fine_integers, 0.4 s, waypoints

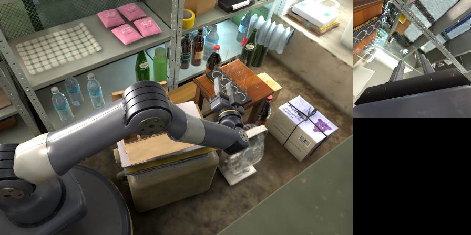R 725 -83 626, 61 79 6, -68 49 54, 44. Base. Camera 149 -454 1298, 42 43 -80, 75 -65 5
72482,-8304,62635,-2754,16123,11650,4398,0,0,0

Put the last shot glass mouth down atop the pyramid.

76255,-4896,64990,5198,15900,15485,3864,82,-26,-4
